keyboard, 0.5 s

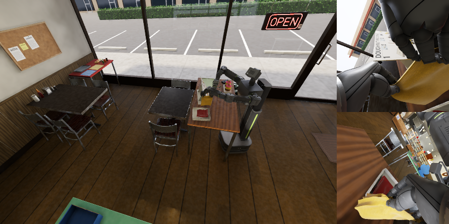R 536 1192 1618, -25 97 7, -25 0 -97, 0, tips 11 30 105, 19 43 106, 4 43 106, -11 40 104, -23 40 92. L 417 1190 1635, -26 97 -1, 5 0 -100, 0, tips 13 -33 105, 20 -44 106, 4 -42 106, -11 -38 102, -24 -40 92. Base. Camera 1401, -4 67 75, 100 6 0

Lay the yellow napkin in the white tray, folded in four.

R> x1 B 64 -14 -0.1
